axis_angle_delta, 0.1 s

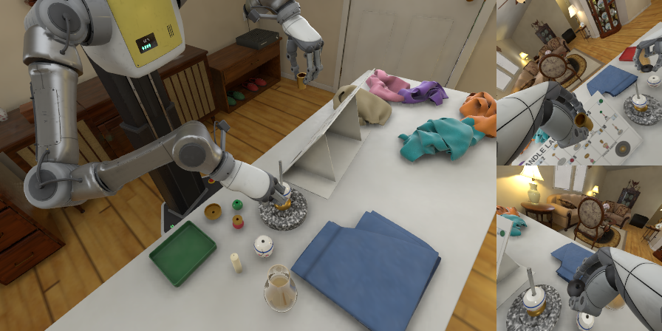R 628 -227 988, 1 35 -94, 100 -1 0, 33, tips 14 26 134, 26 74 136, 7 75 136, -11 47 60. L 586 83 1145, 0 0 -100, -96 30 0, 20, tips 16 -32 134, 26 -70 135, 7 -68 135, -11 -47 60. Camera 848 -564 1492, -44 56 -70, 85 51 -12

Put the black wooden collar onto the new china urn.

right position: -0.6 4.4 2.6; rotation: 0.32 0.61 0.73 0.3; gripper: 1.8; thumb: 0.1 1.5 -0.3; index: -0.1 -0.7 -0.2; middle: 0.0 -0.7 -0.2; ring: 0.0 -0.1 0.0
left position: 0.0 0.0 0.0; rotation: -0.95 -0.22 -0.23 0.1; gripper: 0.6; thumb: -0.7 -1.9 -0.6; index: -0.2 1.1 -0.3; middle: 0.0 0.6 -0.3; ring: 0.0 0.0 0.0
